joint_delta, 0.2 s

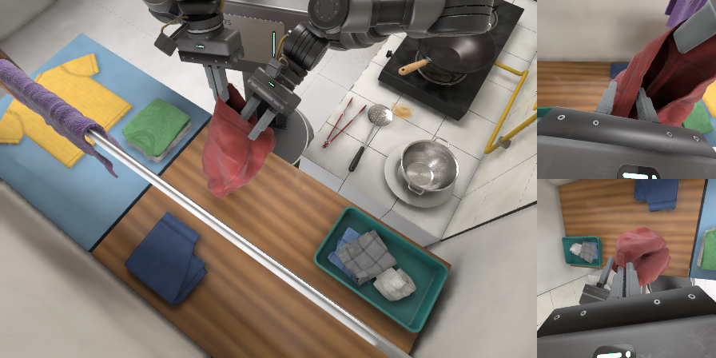R joints 155 -3 -107 74 -70 49 8, 477 43 1226, 35 18 -92, -16 -95 -25, 2. L joints 144 35 -101 134 -55 -12 -20, 491 93 1138, 74 -45 -50, -57 -82 -10, 34. Torso joints 576. Base. Camera 841 224 1751, -37 -9 -93, -22 98 -1

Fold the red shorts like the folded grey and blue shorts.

R500500500500500500500498 L492498498501501490498500 B500500500
